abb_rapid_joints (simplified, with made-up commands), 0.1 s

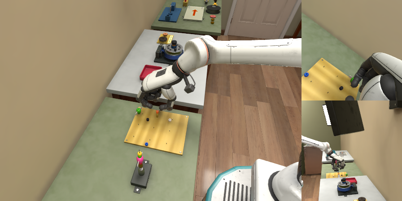R joints 13 1 107 7 46 -43, 624 -58 806, -1 1 -100, 99 12 -1, 11, tips 24 43 155, 25 90 157, 9 61 105, -14 57 94, -30 55 85. Torso joints 211. Camera 446 438 1373, 27 -66 -70, -93 -36 -1
MoveAbsJ [12.6,0.7,106.8,7.2,45.8,-42.8], v10, fine, tool0;
g_MoveTo 11.2;
Set_thumb [24.5,43.3,154.9];
Set_index [24.8,90.1,156.8];
Set_middle [8.7,61.4,105.1];
Set_ring [-13.8,57.5,93.6];
Set_little [-30.5,55.4,84.5];
Set_torso [210.9];

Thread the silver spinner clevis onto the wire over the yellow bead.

MoveAbsJ [14.5,2.2,108.0,10.0,43.1,-45.9], v300, fine, tool0;
Set_index [24.8,89.9,157.0];
Set_middle [8.3,61.9,105.2];
Set_ring [-13.8,57.4,93.6];
Set_little [-30.2,55.4,84.5];
